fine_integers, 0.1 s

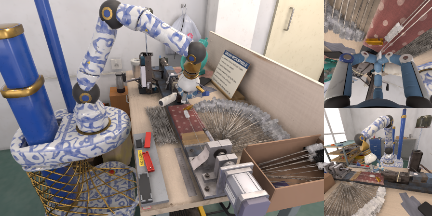R 483 -63 864, 1 39 -92, -100 -1 -2, 3, tips 0 -12 132, 7 4 132, -7 4 131. Camera 239 -818 1294, 15 84 -52, 98 -19 -1
48290,-6290,86358,-20054,19846,3905,267,0,-1182,13236,658,395,13241,-723,447,13146

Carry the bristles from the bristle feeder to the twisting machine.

48283,-4752,86396,-20044,19831,3913,0,0,-582,12839,338,-173,12841,-714,56,13044
